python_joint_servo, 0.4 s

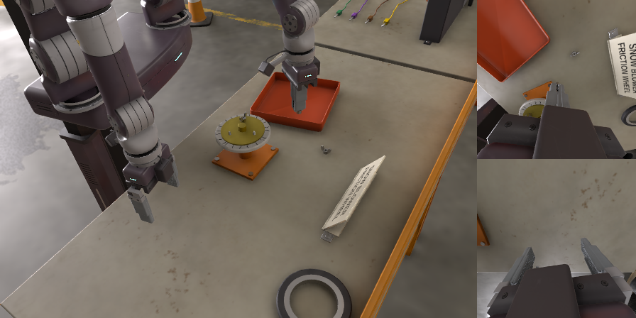R joints 24 15 34 124 0 7 -25, 292 -293 115, 0 0 -100, 0 -100 0, 94. L joints -16 37 16 89 0 37 58, 483 66 148, 0 0 -100, 67 -74 1, 3. Torso joints 828. Base. Camera 724 -712 750, -35 63 -69, 91 40 -9
right.servo_j([0.424, 0.264, 0.585, 2.164, 0.009, 0.129, -0.433])
right.gripper.move(0.094)
left.servo_j([-0.283, 0.643, 0.288, 1.551, 0.004, 0.652, 1.013])
left.gripper.move(0.003)
torso.move(0.828)
base.move(0.000, 0.000, 0.000)

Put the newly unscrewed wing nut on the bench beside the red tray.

right.servo_j([0.425, 0.264, 0.585, 2.164, 0.006, 0.129, -0.431])
left.servo_j([-0.124, 0.909, 0.236, 1.285, -0.004, 0.703, 0.267])
left.gripper.move(0.000)
